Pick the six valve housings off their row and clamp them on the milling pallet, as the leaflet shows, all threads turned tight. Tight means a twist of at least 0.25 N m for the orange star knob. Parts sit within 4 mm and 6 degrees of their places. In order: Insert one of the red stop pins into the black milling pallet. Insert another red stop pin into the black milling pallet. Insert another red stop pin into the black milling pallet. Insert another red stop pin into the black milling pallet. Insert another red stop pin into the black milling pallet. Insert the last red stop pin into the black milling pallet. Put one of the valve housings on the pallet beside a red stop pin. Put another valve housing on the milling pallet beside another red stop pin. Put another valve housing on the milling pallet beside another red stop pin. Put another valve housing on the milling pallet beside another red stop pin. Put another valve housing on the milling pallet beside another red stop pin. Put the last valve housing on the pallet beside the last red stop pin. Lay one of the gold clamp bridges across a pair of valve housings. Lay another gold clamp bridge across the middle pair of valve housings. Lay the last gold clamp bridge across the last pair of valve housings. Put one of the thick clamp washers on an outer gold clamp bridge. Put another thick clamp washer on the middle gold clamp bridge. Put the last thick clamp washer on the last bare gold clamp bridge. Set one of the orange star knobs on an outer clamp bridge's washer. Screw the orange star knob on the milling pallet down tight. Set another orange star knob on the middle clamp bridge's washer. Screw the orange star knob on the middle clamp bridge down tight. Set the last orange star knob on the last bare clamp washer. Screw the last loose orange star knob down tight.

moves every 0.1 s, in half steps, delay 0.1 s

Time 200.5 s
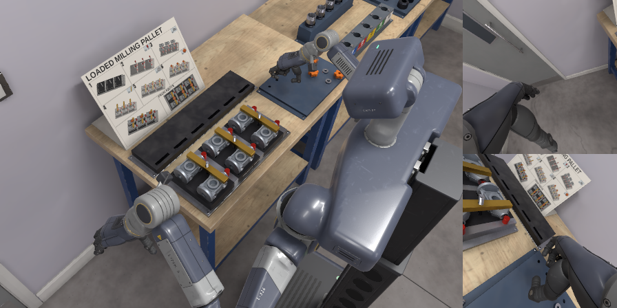C554 R561784544500600502404500527029t517517607i516577608m506544574r490540566l478539560e639759489 L447736354507599487596490476096t515512623i521394624m504394625r487393622l472396602e504718294

R528516551500538500500e503500499
R528516551500538500500
R530516552500536500500
R530518552500536500500
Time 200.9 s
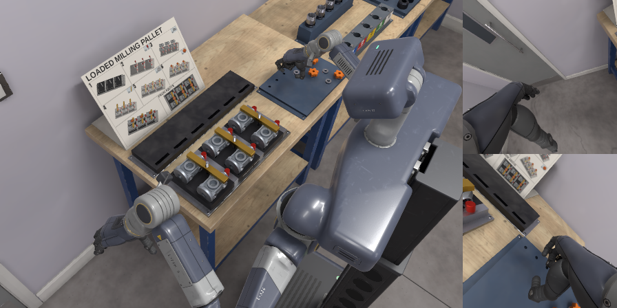C554 R568787556501600501415500553029t517517607i516577608m506544574r490540566l478539560e639760488 L447736354507599487596490476096t515512623i521394624m504394625r487393622l472396602e504718294

R531520550500536500500
R530520552502536501500
R528522551502538501500
R528522547499536502500e492498508
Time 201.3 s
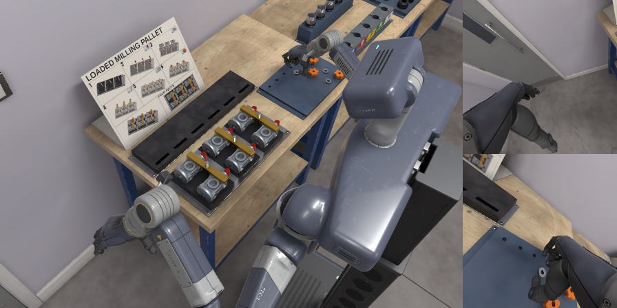C554 R574792567501600500433500575029t517517607i516577608m506544574r490540566l478539560e637761489 L447736354507599487596490476096t515512623i521394624m504394625r487393622l472396602e504718294

R526522542499530502500e494496508
R518526529502520501500e492502503
R509528515503512499500
R505518504
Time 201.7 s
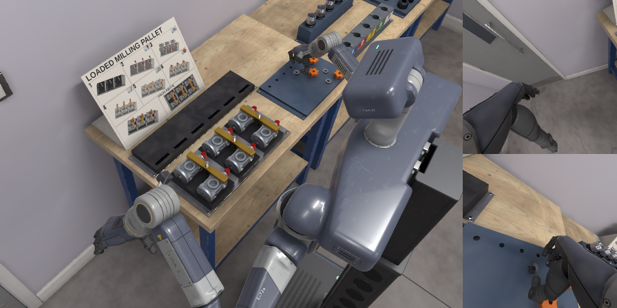C554 R578798575500600500449500586029t517517607i516577608m506544574r490540566l478539560e635760490 L447736354507599487596490476096t515512623i521394624m504394625r487393622l472396602e504718294

R503506499
hold
hold
hold
hold
